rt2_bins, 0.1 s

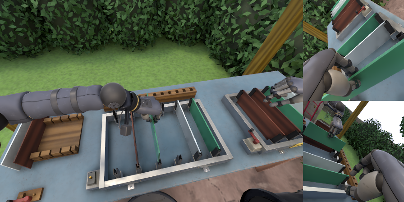R 385 -499 276, 18 47 -87, 32 81 50, 10, tips 15 29 125, 15 65 125, 6 43 74, -10 41 66, -21 39 60. L 418 -54 195, 15 -6 -99, -8 99 -7, 0, tips 15 -39 124, 23 -53 126, 7 -54 125, -10 -43 56, -22 -42 51. Base. Camera 127 -11 659, 64 -9 -76, -13 -99 0

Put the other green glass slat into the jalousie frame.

0 128 128 128 128 128 128 228 128 128 128 128 128 128 128 128 128 128 128 128 128 128 128 128 128 126 128 128 128 255 128 128 128 128 128 128 128 128 128 128 128 128 128 128 128 128 128 128
